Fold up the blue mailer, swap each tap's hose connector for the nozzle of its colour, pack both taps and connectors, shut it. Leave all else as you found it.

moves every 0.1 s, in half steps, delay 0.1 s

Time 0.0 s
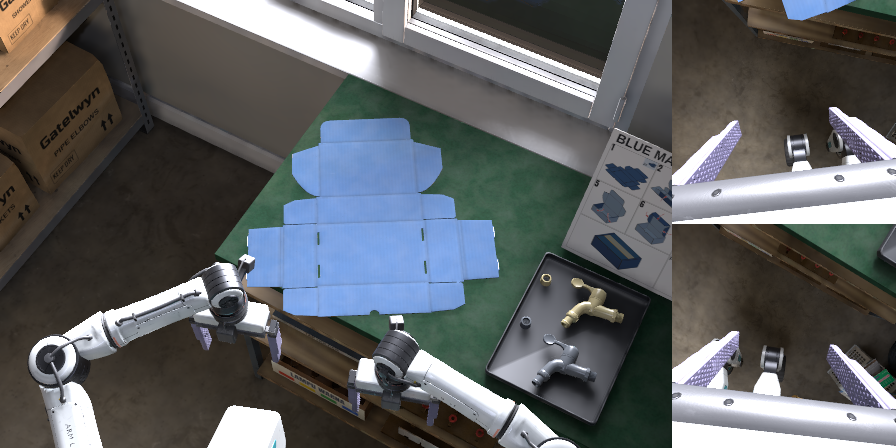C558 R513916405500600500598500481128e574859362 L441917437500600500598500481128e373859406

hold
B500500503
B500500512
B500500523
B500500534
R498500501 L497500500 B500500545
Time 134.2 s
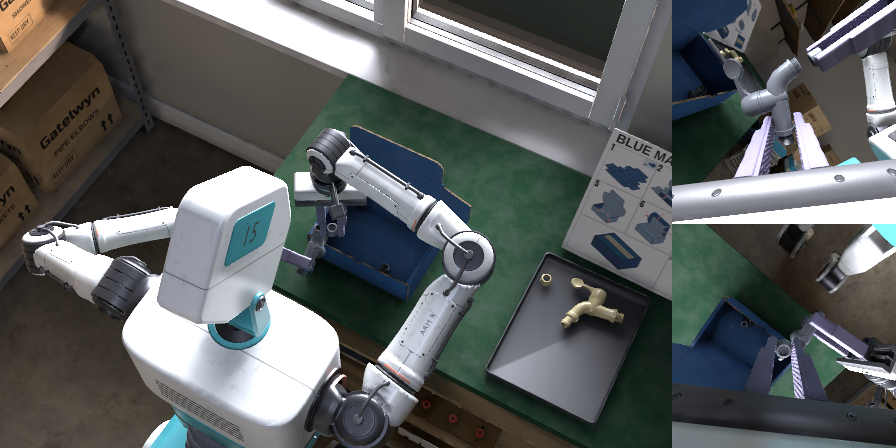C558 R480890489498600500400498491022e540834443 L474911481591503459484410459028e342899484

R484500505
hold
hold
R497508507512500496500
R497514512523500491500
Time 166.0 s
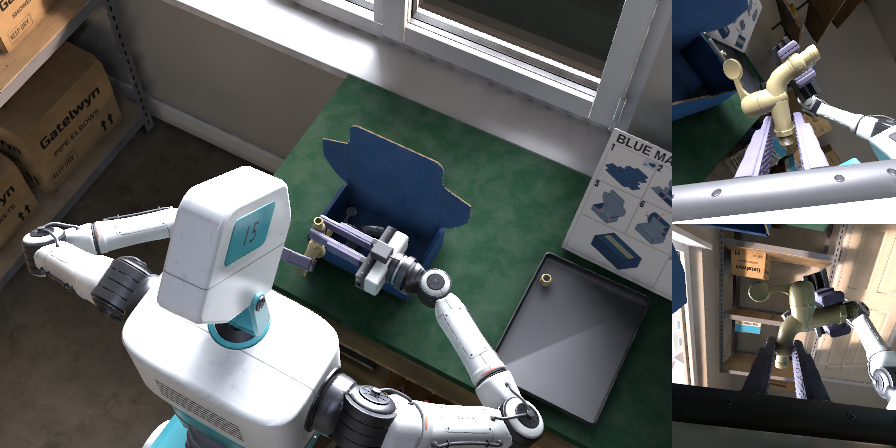C558 R476897495414496551449500414025e565902393 L474911481591503459485410459028e342899483

hold
R500500500502500499500
R497500500499500496500
R497502500489500481500
R500504500480498465500e544398530
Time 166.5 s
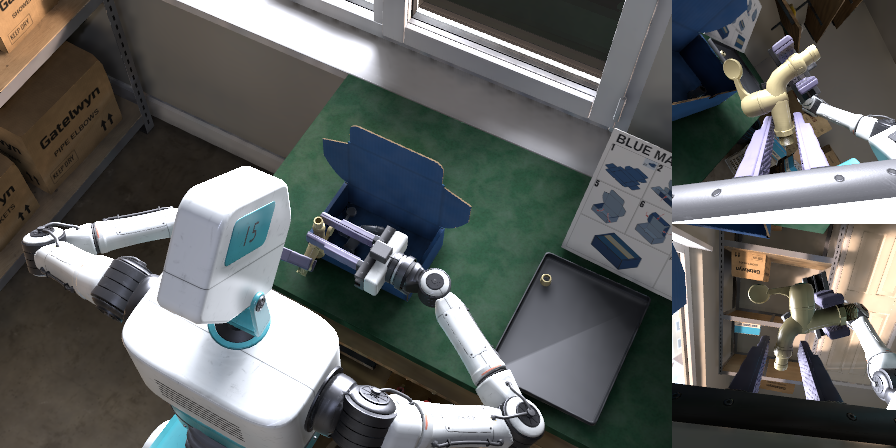C558 R475897495414503551449500414042e568896394 L474911481591503459484410459028e342900483

R503504498475500459500
R503502498475500459500
R506500498475500459500
R503500498473500456500
R503498498467500447500
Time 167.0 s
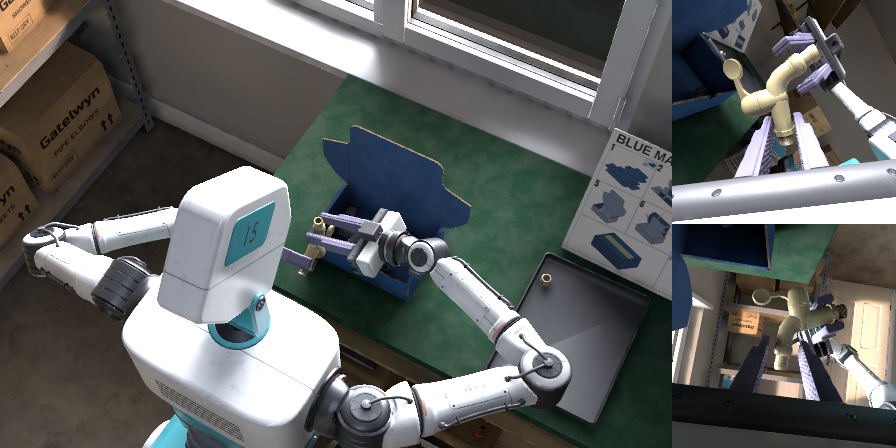C558 R476898495424548544450500414042e574862406 L474911481591503459484410459028e342900483

R506498498465500441500
R507500500466500439500
R504498499464500440497
R500496500464502440500
R499498498467500440500
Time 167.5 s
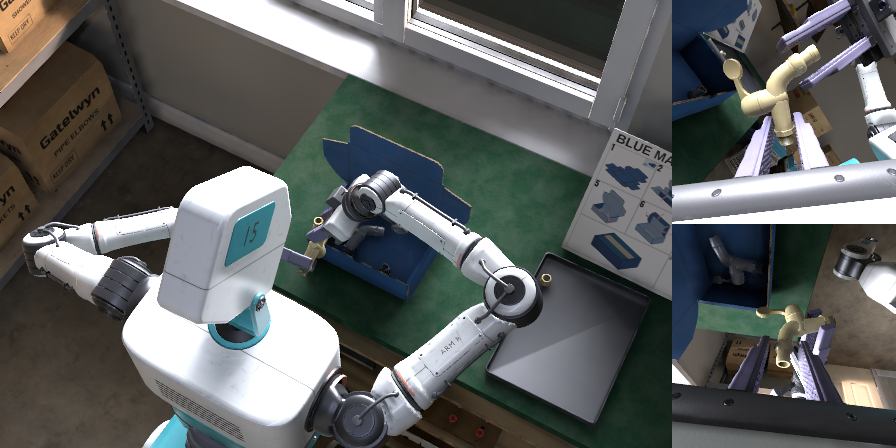C558 R477898495465592519449499414042e554831429 L474911481591503459484410459028e342900483

R502498499467500440500
R503498498472500454500
R500498497486500478461
R500500497498500494500
R502500499
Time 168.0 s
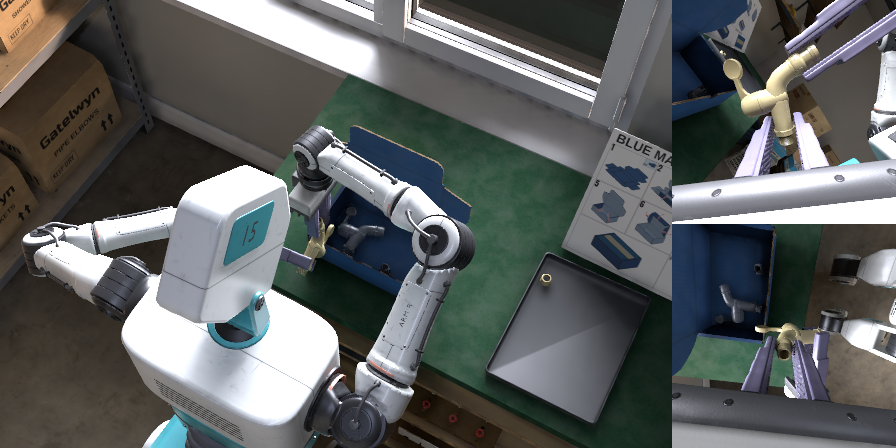C558 R478897494497600501449499414025e532823441 L474911481591503459484410459028e342900483

hold
hold
hold
R500500500502452499500e502504503
R500500500502406499500
R500500500502392499500
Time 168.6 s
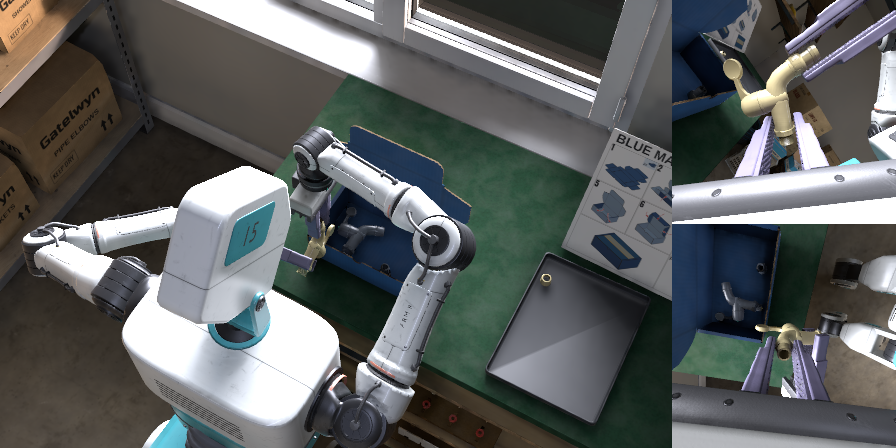C558 R478897494497600501472500404025e533825442 L474911481591503459484410459028e342899483

R500500500504392499500e510524507
R500500500504392499500
R500500500504392499500
R500500503503392500500e506520505
R498500501503392500500
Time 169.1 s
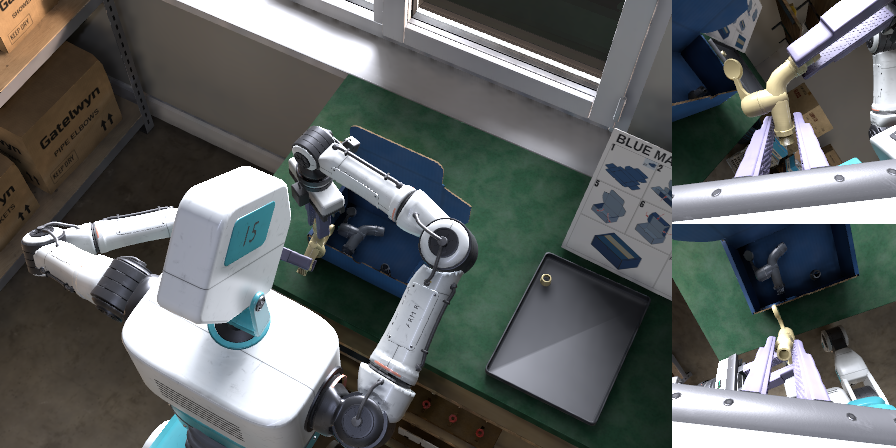C558 R478897494498600500569502427025e535832444 L474911481591503459485410459028e342899483

R498500501503392500500
R498500501504392502500e508520504
R498500501504392502500
R498500501504392502500
R498500501503392500500e505516504
